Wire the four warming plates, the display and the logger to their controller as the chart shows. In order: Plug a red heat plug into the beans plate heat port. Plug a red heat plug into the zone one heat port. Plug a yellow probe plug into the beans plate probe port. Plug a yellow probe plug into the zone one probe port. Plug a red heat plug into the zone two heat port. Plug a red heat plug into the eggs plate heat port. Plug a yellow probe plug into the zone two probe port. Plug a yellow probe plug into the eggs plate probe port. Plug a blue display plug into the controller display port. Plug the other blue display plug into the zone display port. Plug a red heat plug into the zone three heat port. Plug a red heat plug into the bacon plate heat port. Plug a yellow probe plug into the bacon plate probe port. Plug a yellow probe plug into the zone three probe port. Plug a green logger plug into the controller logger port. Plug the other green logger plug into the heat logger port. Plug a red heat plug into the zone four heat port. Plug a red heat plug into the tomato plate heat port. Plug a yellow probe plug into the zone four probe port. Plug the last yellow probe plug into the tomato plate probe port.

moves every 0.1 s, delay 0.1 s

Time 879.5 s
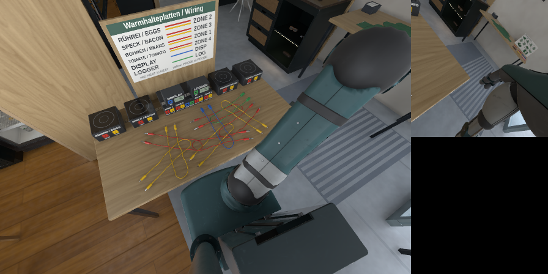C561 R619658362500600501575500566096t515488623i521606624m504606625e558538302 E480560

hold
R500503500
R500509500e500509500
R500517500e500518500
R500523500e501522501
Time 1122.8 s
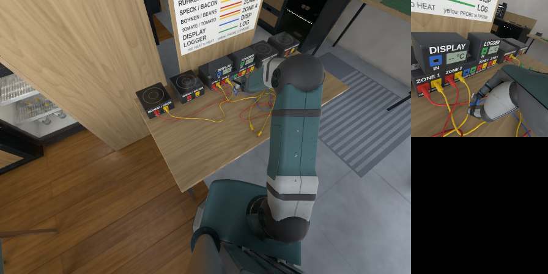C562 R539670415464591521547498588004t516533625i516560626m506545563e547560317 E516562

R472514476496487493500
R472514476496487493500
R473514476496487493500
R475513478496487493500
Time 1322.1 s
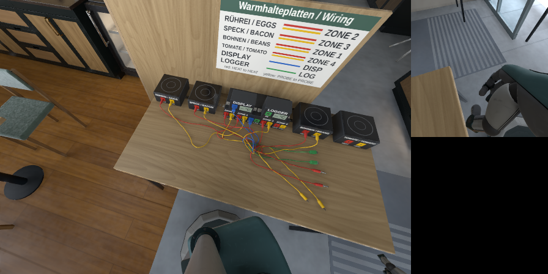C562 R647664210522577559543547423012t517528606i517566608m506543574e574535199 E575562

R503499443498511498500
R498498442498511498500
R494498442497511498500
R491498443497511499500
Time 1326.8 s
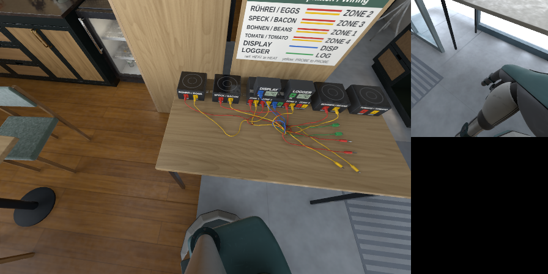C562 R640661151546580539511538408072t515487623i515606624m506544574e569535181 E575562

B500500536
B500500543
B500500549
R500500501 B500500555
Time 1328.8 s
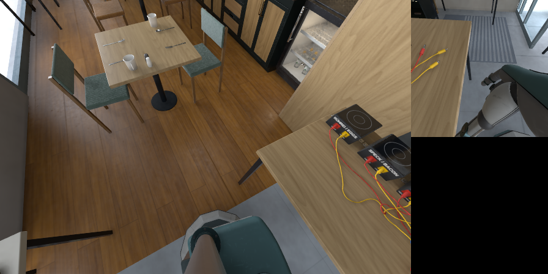C562 R640662151546580539511538408072t515487623i515606624m506544574e569535180 E575562

B500500558
B500500552
B500500546
B500500539
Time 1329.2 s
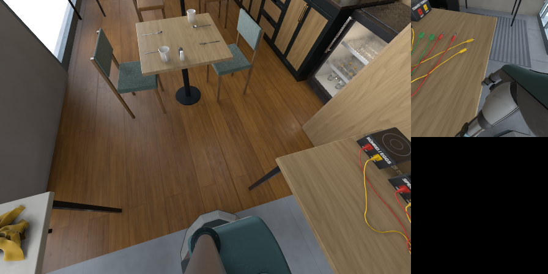C562 R640662151546580539511538408072t515487623i515606624m506544574e569535181 E575562

B500500532
B500500525
R500500499 B500500517
B500500509
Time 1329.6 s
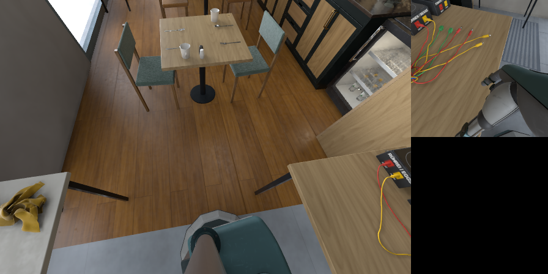C562 R640662151546580539511538408072t515487623i515606624m506544574e569535181 E575562

B502500502
B509500498
R500500500 B520500496
B531500494
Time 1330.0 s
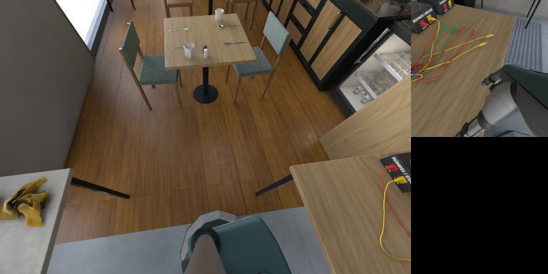C562 R641661151546580539511538408072t515487623i515606624m506544574e572535181 E575562

B540500492
B548500490
R501500500 B555499489
B561499488
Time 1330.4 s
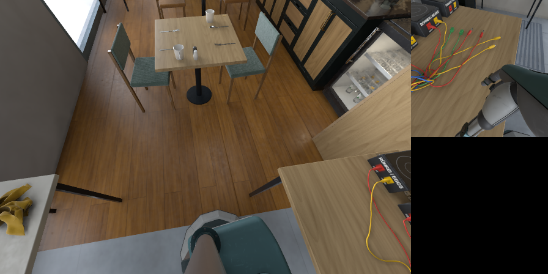C562 R640661151546580538511538408072t515487623i515606624m506544574e570535181 E575562

B564499489
B565499489
B565499489
B563499490
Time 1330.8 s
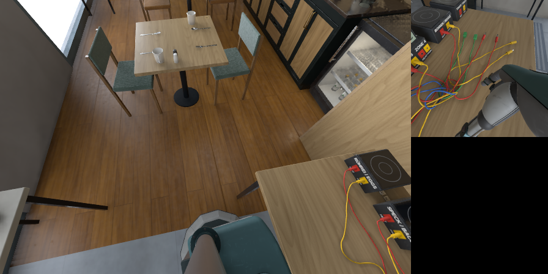C562 R640661151546580538511538408072t515487623i515606624m506544574e569535180 E575562

B558500490
B553500491
B545500491
B537500493
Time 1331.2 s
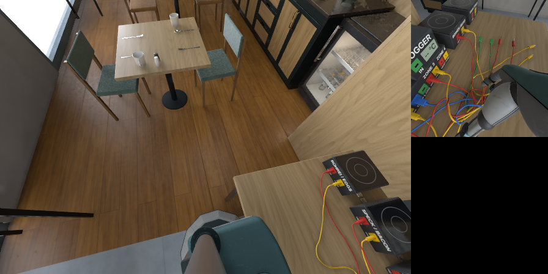C562 R640662151546580538511538408072t515487623i515606624m506544574e571535181 E575562

B526500495
B516500497
hold
hold
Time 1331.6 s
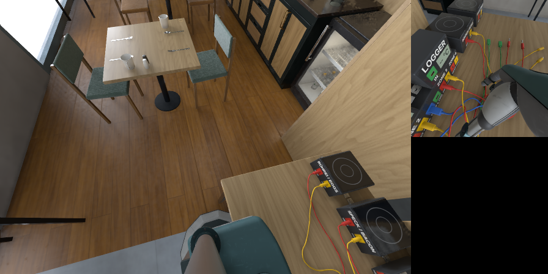C562 R640662151546580538511538408072t515487623i515606624m506544574e569535180 E575562

hold
hold
hold
hold
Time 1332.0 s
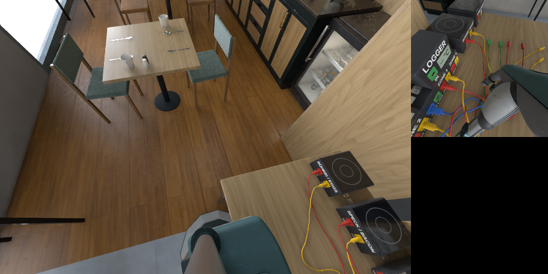C562 R640661151546580538511538408072t515487623i515606624m506544574e569535180 E575562

hold
E492500
E474500
E447500
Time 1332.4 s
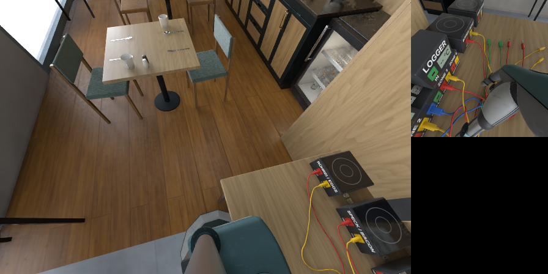C562 R642661154545580539513538408072t515487623i515606624m506544574e570535182 E574562

E418500
E391500
E368500
E350500
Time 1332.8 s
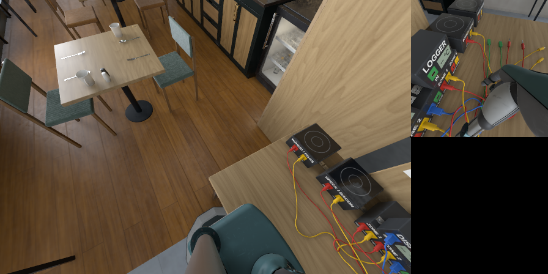C562 R658661199532580551539538416072t515487623i515606624m506544574e582535205 E557562

E339500
E334500
E336500
E346500
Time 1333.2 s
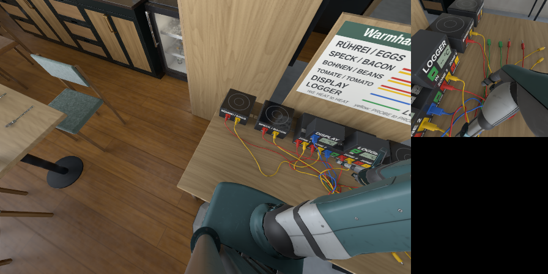C562 R636661321487580559587538467072t515487623i515606624m506544574e577535272 E512562

E361500
E383500
E410500
E440500
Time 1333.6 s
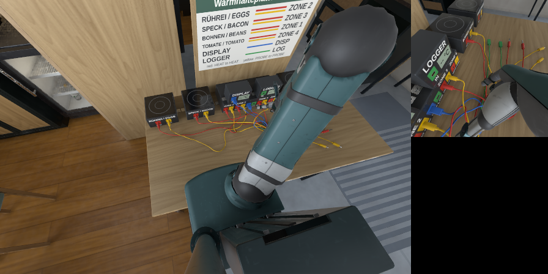C562 R570661380459580544591538517072t515487623i515606624m506544574e545535307 E481562

hold
hold
hold
hold
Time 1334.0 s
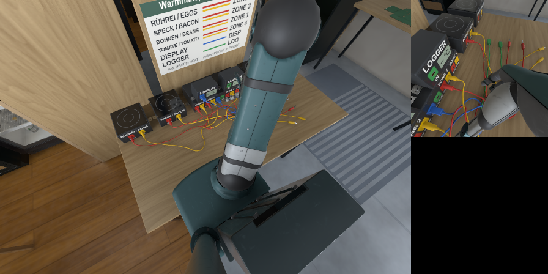C562 R538661391451580534586538535072t515487623i515606624m506544574e529535315 E469562

hold
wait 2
R509501501502502499500t500511502i500484502
R520502503505505499500t500512502i500483502
R532503504508508498500t500514501i500485501
